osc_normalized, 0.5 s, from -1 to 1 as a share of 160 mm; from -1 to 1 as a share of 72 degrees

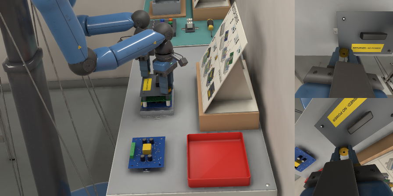R 399 37 108, -1 0 -100, 44 90 0, 28. L 303 183 109, 0 0 -100, -14 -99 0, 29. Base. Camera 568 -1592 987, -13 86 -49, 99 10 -9

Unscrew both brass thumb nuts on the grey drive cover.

[-0.001, -0.003, -0.003, 0.001, 0.000, 0.588, 0.07, -0.002, -0.001, 0.001, 0.000, 0.000, 0.585, 0.07, 0.000, 0.000, 0.000]
